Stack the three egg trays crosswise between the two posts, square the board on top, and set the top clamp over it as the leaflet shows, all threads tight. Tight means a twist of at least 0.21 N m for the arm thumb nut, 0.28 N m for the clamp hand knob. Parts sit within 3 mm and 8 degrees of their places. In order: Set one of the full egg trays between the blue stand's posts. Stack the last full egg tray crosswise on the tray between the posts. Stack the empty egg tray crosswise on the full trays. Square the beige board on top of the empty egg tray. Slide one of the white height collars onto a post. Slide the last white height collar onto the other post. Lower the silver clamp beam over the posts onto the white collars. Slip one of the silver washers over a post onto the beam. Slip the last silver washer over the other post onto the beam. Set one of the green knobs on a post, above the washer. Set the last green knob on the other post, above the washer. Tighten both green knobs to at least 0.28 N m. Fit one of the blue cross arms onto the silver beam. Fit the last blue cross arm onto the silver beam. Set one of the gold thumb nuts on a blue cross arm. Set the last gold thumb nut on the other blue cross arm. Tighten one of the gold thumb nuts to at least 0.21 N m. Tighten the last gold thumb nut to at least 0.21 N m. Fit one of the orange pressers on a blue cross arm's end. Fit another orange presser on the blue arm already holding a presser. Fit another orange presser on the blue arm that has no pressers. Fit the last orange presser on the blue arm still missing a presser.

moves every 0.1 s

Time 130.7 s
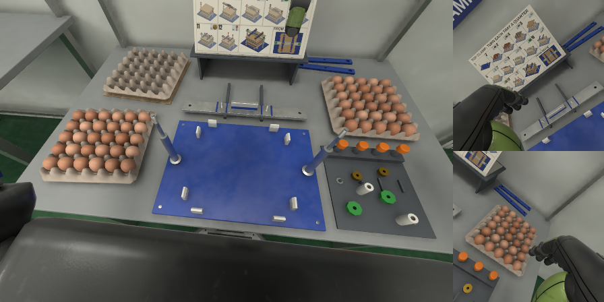C559 R632546296500600499511501599096t515488623i521606624m504606625r487607622l472604602e626527204 L520522318500600500490500400096t515512623i521394624m504394625r487393622l472396602e442488297

R499499500 L499499500
R499497500 L499498500
R499492500e500494500 L499493500e501494500
R499487501e500487500 L499487500e501486500
R499481501e500481500 L499481501e501480500
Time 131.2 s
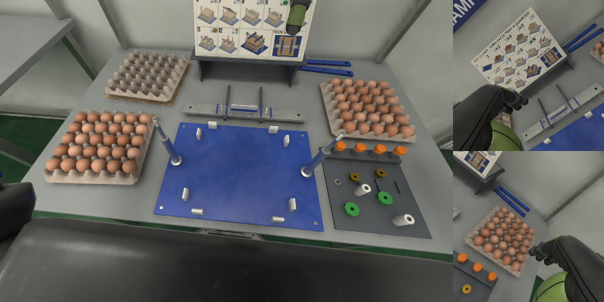C559 R632545296500600499511501599096t515488623i521606624m504606625r487607622l472604602e626528204 L520521318500600500490500400096t515512623i521394624m504394625r487393622l472396602e442489297

R498476501e500479501 L498477501e502479500
R499473500e501479502 L498474500e502478499
R499474500e501479501 L499474500e502478499
R499476500e500479500 L499477500e502478499
R499479500e500480500 L499480500e502480500
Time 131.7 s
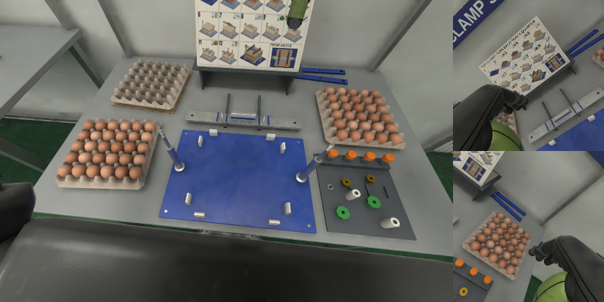C559 R632544296500600499510501599096t515488623i521606624m504606625r487607622l472604602e627528205 L520520318500600500490500400096t515512623i521394624m504394625r487393622l472396602e442489297

R499480500e500480499 L499480500e501480500
R499479500e500480500 L499480500e501479500
R499479500e500480500 L499480500e501479500
R499479500e500479500 L499479500e501479500
R498478500e500479500 L499478500e501479500
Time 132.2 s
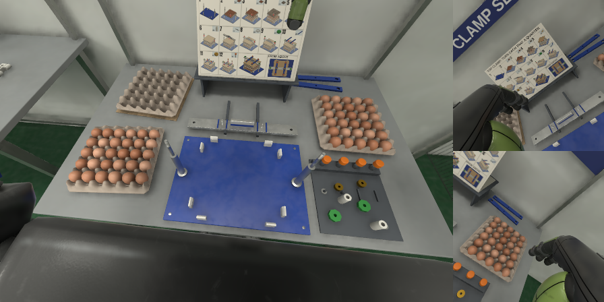C559 R632544296500600499511501599096t515488623i521606624m504606625r487607622l472604602e626528204 L520520318500600500490500400096t515512623i521394624m504394625r487393622l472396602e442489297

R498478500e500479500 L498478500e501479500
R499478500e500479500 L498479500e501479500
R499478500e500479500 L499479499e501479500
R499480500e500480499 L499481499e502480501
R499484500e499481498 L499485499e501481502
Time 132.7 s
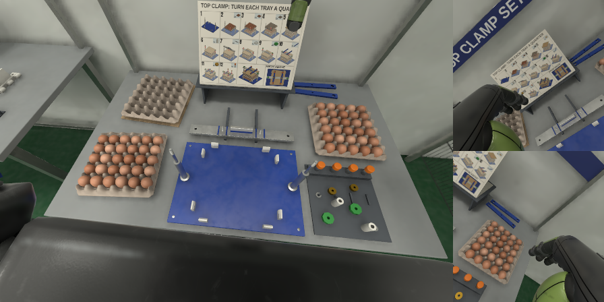C559 R632545296500600499511501599096t515488623i521606624m504606625r487607622l472604602e626528204 L520521318500600500490500400096t515512623i521394624m504394625r487393622l472396602e442489297

R499490499e499487498 L498490500e500487501
R498496499 L498496500
hold
hold
hold
